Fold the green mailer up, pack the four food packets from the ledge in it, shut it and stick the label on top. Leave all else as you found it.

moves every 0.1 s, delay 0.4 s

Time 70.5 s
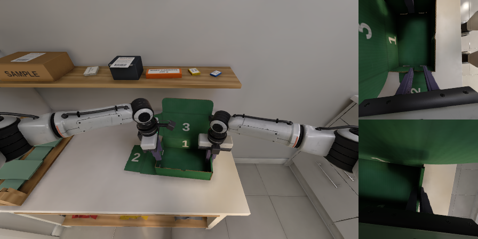C544 R533651327501600500599499489009e593565286 L475635326513599506505505400023e400559288 E500544

L548496489509485474500
L558499494507488480500
L564501498505491485500e548557491
L562504501504493489500e553548494
R500500500 L555507500503495492500e552538492
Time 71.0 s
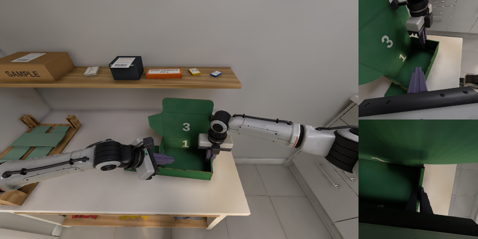C544 R533651327501600500599499489009e593566286 L492630316560571538547508412000e381575265 E500544

L540508499502497496500e540525493
L525508499e526514496
L512506500e513506499
L504503500500500500500e504502500
hold
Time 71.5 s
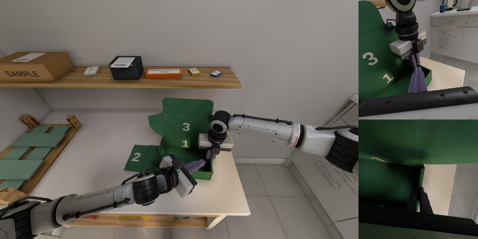C544 R533651327501600500599499489008e593565286 L524630314569548554562500421000e405602259 E500544

hold
L500500500
hold
hold
L500499499
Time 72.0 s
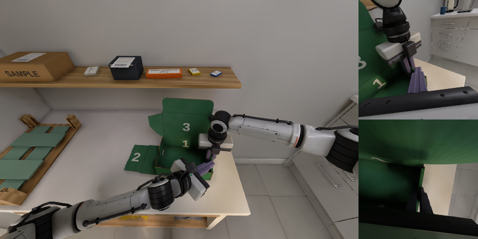C544 R533651327501600500599499489008e593565286 L531632314569547555563500422000e412606258 E500544

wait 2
R500502500500500501505 L499511500
R500504500 L499520500
R499505500 L498523500
R499504499 L496527500
R499506499 L496529499
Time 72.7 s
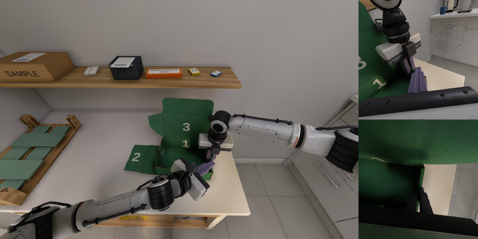C544 R533651327501600500599499489008e593565286 L531632313569547555563500422000e412606258 E500544

R498508499 L496529499
R498510499 L496530499
R498512499
R498512499499500500505 L496530499495499506500
hold
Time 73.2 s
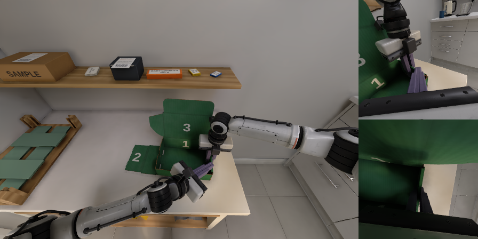C544 R533653328500600500599500489009e593567287 L531636315571542557562500422000e412608254 E500544

L497530499
hold
hold
hold
R498510499 L496532499
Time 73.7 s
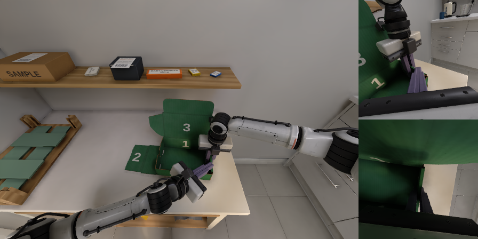C544 R533653328500600501599500489009e593567287 L531636315571540557562500422000e412609253 E500544

R498511499 L496535499
R498511499 L496538499
R498512499499500501505 L495540499
R498513499 L495541499
R498513499
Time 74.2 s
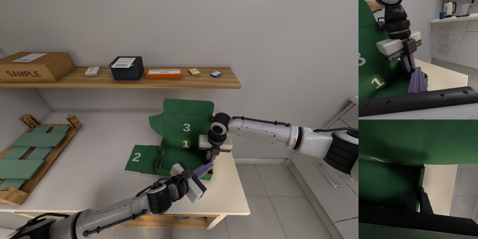C544 R533654328501600501599500489009e593567287 L531636315572540557562500422000e412609253 E500544

R498513499499500500500
hold
R498511499
hold
hold
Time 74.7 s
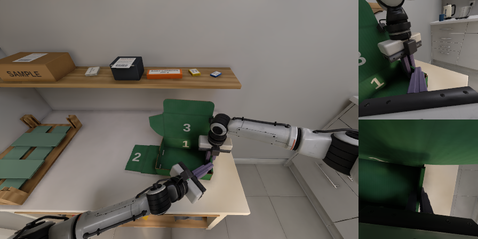C544 R534655328500600501599500489010e593568287 L531637315573538557562500422000e412610252 E500544

hold
hold
hold
hold
hold
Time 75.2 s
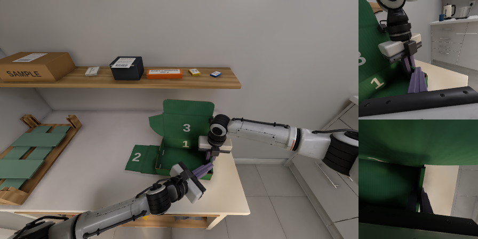C544 R533655328500600501599500489009e593568287 L531637315573538557562500422000e412610252 E500544

hold
hold
hold
hold
hold
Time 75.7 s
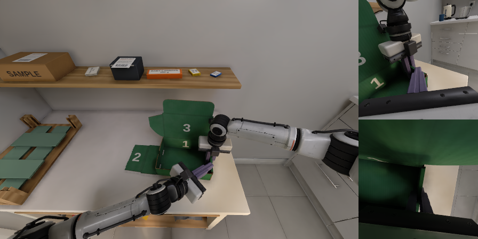C544 R533655328500600501599500489009e593568287 L531637315573538557562500422000e412610252 E500544

R498509499499500500490 L497527499e503495513
L499513499
L502500499
L502488500
L493484502
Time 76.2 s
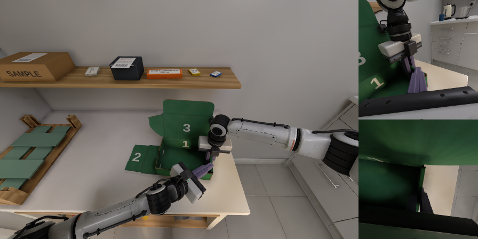C544 R533655328500600501599500489009e593568287 L531637315572538557562500422000e412610252 E500544

L479487502499500501500
L458491504496497502500
L442491507493494504500e455473501
L432496512487491507500
L427502515480487510500
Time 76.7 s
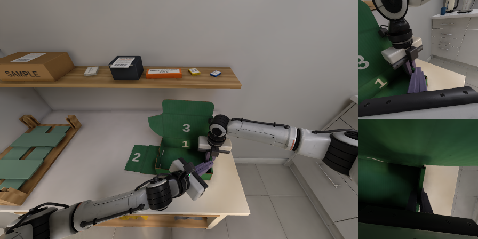C544 R533656327500600501599500489009e592568286 L528631314569547556563500422000e411606258 E500544

L425505517477483512500
L424507517475482514500
L423507517474482514500
L424508517475482514500
L426512518476483513500
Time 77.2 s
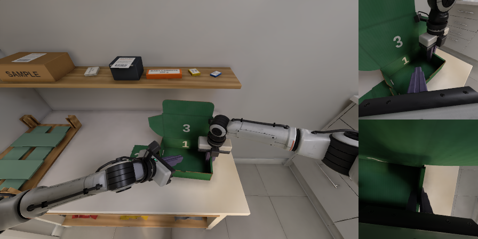C544 R533656327501600501599500489009e592568286 L494629319552567552576492435000e390592259 E500544

L429517521477483513500
L434523523479484512500e508489518
L441527523481486510500
L455531518486490508500
L470532512491494506500
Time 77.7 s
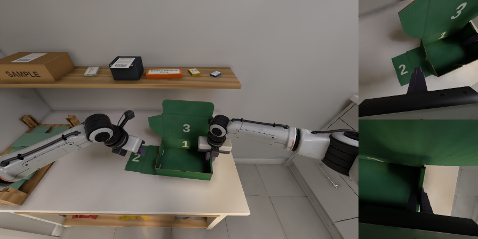C544 R533656327501600501599500489009e592568286 L453634329518595526595491469000e381577265 E500544

L485528506496497504500
L495521503
L501521501
L502522501
L504517500500500500500
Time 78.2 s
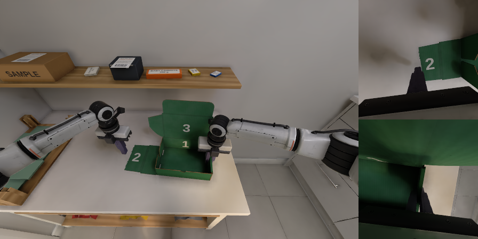C544 R533656327501600501599499489009e592568286 L428649337501600500599499489000e388575273 E500544

L505509500
L506504501
L507501500
L507498500
L506493500500500498500
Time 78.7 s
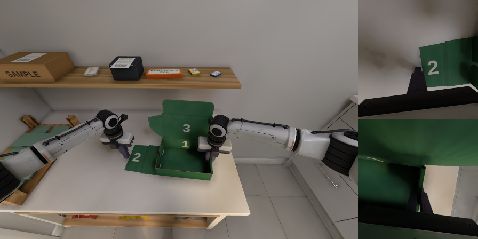C544 R533656327501600501599499489009e592568286 L429658337500600500599500489000e391579274 E500544

L507486500499500492500
L510481500498500486500
L516478499498500482500
L522476499498501480500
L528477498498501481500
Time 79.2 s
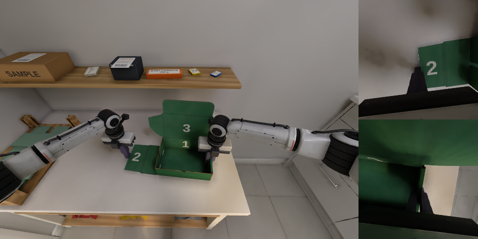C544 R533656327501600501599499489009e592568286 L430656337501600500600499490000e392579274 E500544

L528481498499500483500
L506492500499500491500
L479503503500500500500
L472516504500500505500
L476526503501500507500e499500500
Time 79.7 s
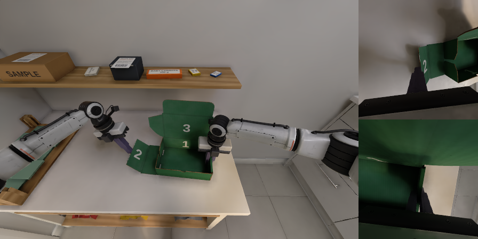C544 R533656328501600501599499489009e592568286 L438644337531595497594469490000e387577271 E500544

L488531502501500506500
L497529501500500504500
L501519500500500502500
L501507500
hold
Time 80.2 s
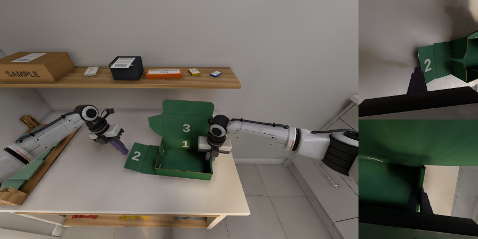C544 R533656328501600501599499489009e592568286 L429650338528596497595472490000e385577269 E500544

hold
L500501501
hold
L504500500499500496510
L510498499499500489509
L514492499498500483534
L514483500498500482500
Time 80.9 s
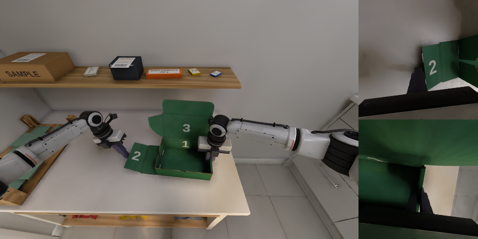C544 R533656328501600501599499489009e592568286 L429657337526597498596474490000e387579270 E500544

L515479500498500482540
L517479499498500482540
L520481499499500484540
L524485498499500490540
L528490498499500496526
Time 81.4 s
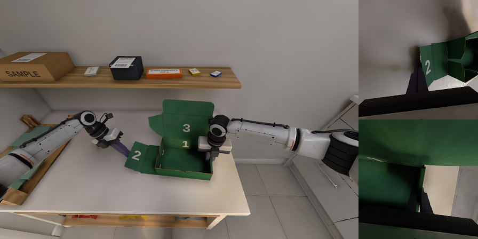C544 R533656328501600501599499489009e592568286 L434652337546589495588454491008e387581268 E500544

L531493498500500501500
L533495498500500504489
L535496497500500504500e506500506
L536496497500500502471e507500507
L536496497
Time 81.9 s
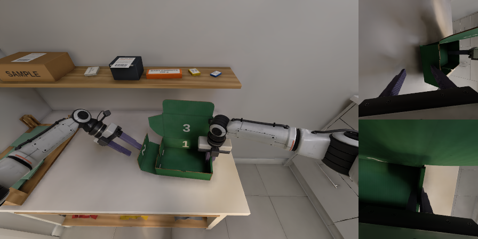C544 R533656328501600501599499489009e592568286 L445643336565576494575435492085e388582267 E500544

L535496497500500501486
L534495498
L529496498500500504500
L521499499500500508500
L514505499501501516500
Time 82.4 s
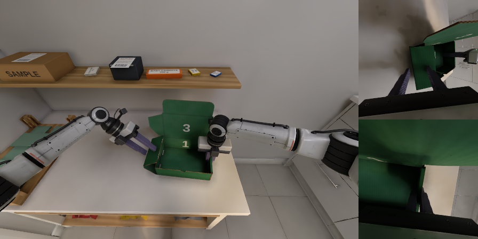C544 R533656328501600501599499489009e592568286 L464640334561579494578438492056e391583270 E500544

L508511500502501526500
R499506499499499501517 L506515500503500530497
R500502500 L504519500503500530500
R501500500 L502522500503500524500
L500523500502500515492
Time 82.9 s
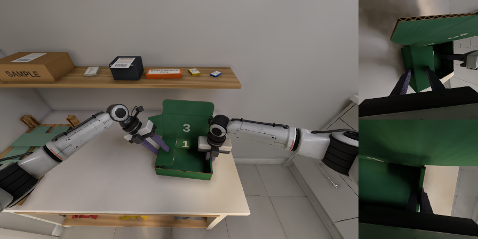C544 R533656328501600501599499489009e592568286 L478638333549587495587451491051e399582277 E500544

R500493500 L498522500501500508500
R500482500e503488503 L496520499
R500468500500499500500 L495515500500500500491
R499455499501498500500 L494509500
R494457496508495502495 L494503501500500500490
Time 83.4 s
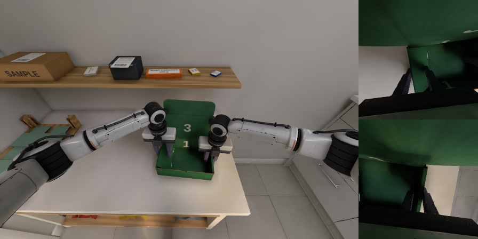C544 R533656327500600500599500490026e593568286 L479647333503600500599497490043e416578288 E500544

R487471491518488505500 L493500501500500500479
R480485487527482508489 L493498500500500500490
R475491484532479510500 L495497500500500500491
R473492481533478511495 L496497501500500500491
R473491481532478510500 L497498501500500500490
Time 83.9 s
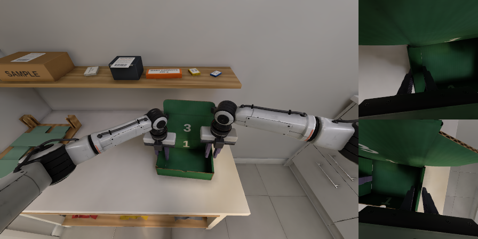C544 R532637327498600506600502494026e598559286 L476653333500600500599500490028e417580287 E500544

R475491482529480509500 L498498501500500500491
R479492485524484508500 L499497500500500500493
R485494489518488506500 L499498500500500500494
R493496495 L500499500500500500494
R498499500503498500503
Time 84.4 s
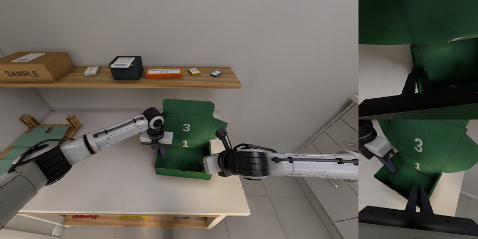C544 R519631318471579553593510536010e612565271 L473652333500600500599500490013e415580286 E500544

R500500502501500500503 L500500500500500499495
R500500500500500500503 L500500500500500499495
R500500500500500500503 L500500500500500500495
R500500501500500500495
hold
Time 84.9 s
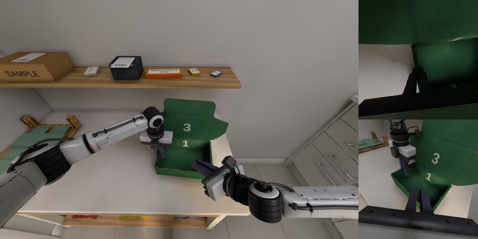C544 R513628313454560565584505554010e617571262 L473651333499600500599501490010e414579286 E500544

R500500500
hold
hold
hold
hold
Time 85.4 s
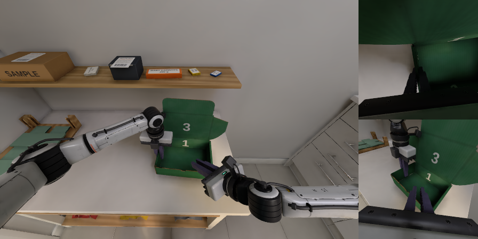C544 R513628313454560565584505554013e617571261 L473651333499600500599501490008e414579286 E500544

hold
R500499499
R500499498
hold
hold
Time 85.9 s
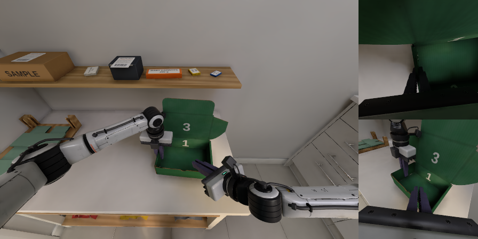C544 R513629313454560565584505554005e617571261 L473651333499600500599501490008e414579286 E500544

R498500501500500500495
R486501504502499501500
R470501507504497501500
R452501511506496502500e464524525
R439501514508495503500e453526529
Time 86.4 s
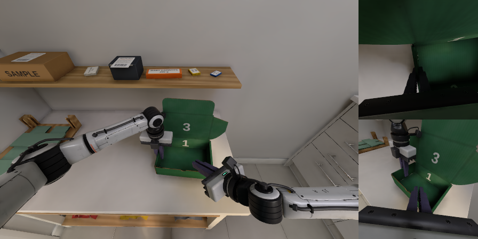C544 R513628312454560565584505554005e617571261 L473651333499600500599501490008e414579286 E500544

R435504513508495502500e448526526
R440506511507495502500e450523518
R456506507e462517510
R473507504e475510505
R488505502501500500500e488505502
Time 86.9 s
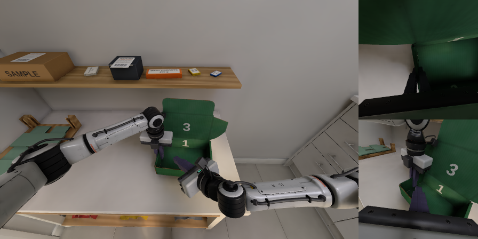C544 R489629318447551568580502560000e602581271 L473651333499600500599501490008e415579286 E500544

R496501500
hold
hold
R501510500 L500501501500500499505
R502520500 L500503501
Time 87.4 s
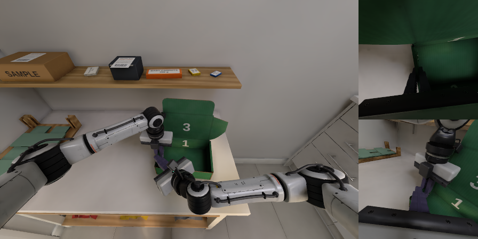C544 R472632321445547569578500563000e584589277 L473651333499600500599501490008e415579286 E500544

R503524500 L500505501
R504527499 L501502501
R504531497 L501503501
R504533496495500497500e498504498 L501505502500500500505
R504533497 L501507502500500500505
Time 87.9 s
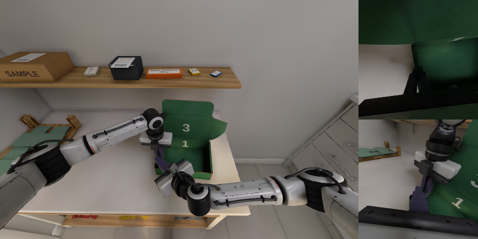C544 R472635321444545569578500563000e584591276 L473653333500600500599500490008e414580286 E500544

R504534497 L501508502
R504536497 L501509502
R504537497 L501511502
L501512502
hold
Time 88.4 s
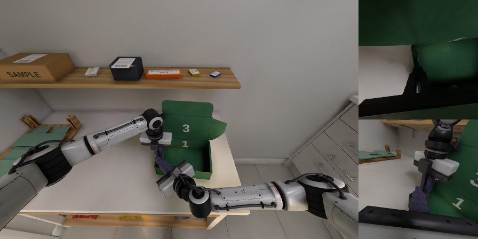C544 R472637323442540571577500563000e584594274 L472654335500600501599500490009e414581287 E500544

R504537497 L501510501
hold
hold
R502523498 L501505501498500500516e501497502
R501511498 L500501501
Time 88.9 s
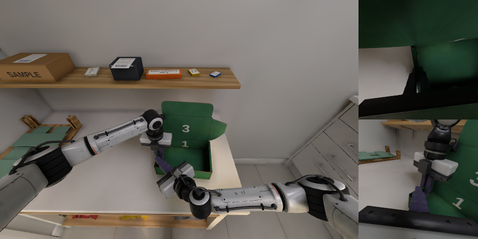C544 R472637323442539572578500563000e584594274 L472655335500600501599500490009e414581287 E500544

R500498498 L500500501
R500487497 L500498501
R507484497e507486508 L500489500
R519487497e518485502 L500479500
R535488496e534483493 L500464500501500500500
R548484497499500499512e547476486 L500450499501501500513
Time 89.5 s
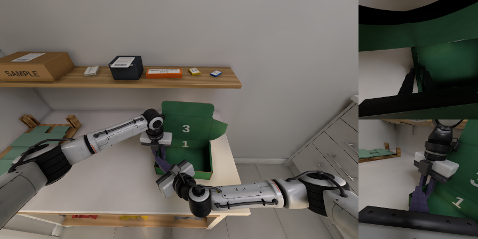C544 R472636321444545569578500563000e584592274 L473654334500600500599500490025e415580286 E500544

R555480502498500499500e551467483 L499441500503503499500
R556477510498500498525e550459482 L500439500506505497532
R555476516498500497500e545454480 L500438500508508496500
R555474520497501497516e540451477 L500438501510510495537
R555474521496501497500e535452473 L500440505511510495500
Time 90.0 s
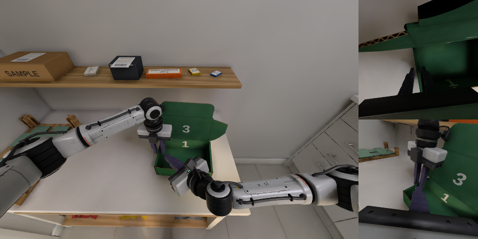C544 R487628319444548568578500563000e598583273 L473639334501600501599500489025e412574289 E500544

R555475521496500497514e528455470 L501443512511510495519
R554476521496501497500e523460469 L502449525511510495500
R553476520496501497513e517467470 L504455535510511495520
R550477519497501498500e513473473 L504460541510510495500
R547478519497501498500 L504463542510509495500
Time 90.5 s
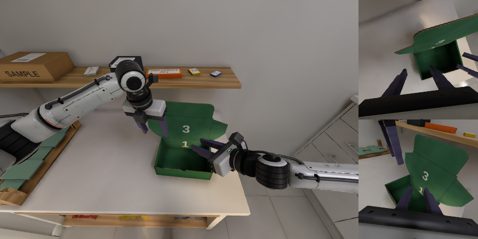C544 R518614327447554566578500563039e622558261 L473604335510598518596495474077e403561290 E500544

R547478518497500497512 L504466545511509495511
R548478518497500497500 L505468551512510495500
R541481515497500498505 L505472557513510494500
R528486510 L505479561513510494500
R516491506499500499500 L505485561512510495500
